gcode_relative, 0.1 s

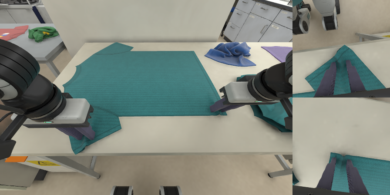R 396 -267 837, 35 1 -94, -2 100 0, 28. L 295 191 835, 9 0 -100, -2 100 0, 27. Base. Head 0 49. Camera 147 0 1180, 66 0 -75, 0 -100 0

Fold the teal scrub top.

T1 G91 G1 X0.6 Y1.9 Z0.0 A0.0 B0.0 C0.0 S18.1
T2 G91 G1 X0.0 Y-0.8 Z-0.1 A0.1 B-0.2 C0.1 S17.0
